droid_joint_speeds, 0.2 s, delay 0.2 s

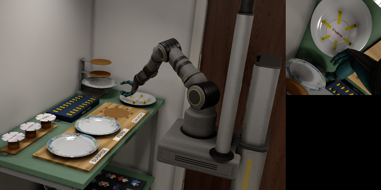R joints 30 54 -23 80 85 36 84, 559 -385 72, 97 -17 -17, -16 2 -99, 31, tips 12 18 104, 18 61 105, 3 61 105. Torso joints 539. Base. Camera -153 1400 731, 30 -89 -34, -94 -34 8

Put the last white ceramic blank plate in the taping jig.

[0.00, 0.04, 0.00, -0.06, -0.02, 0.00, 0.04, 0.61, 0.000, 0.000, 0.000, 0.000, 0.000, 0.000, 0.000, 0.000, 0.000, 0.000, 0.000, 0.000, 0.00]
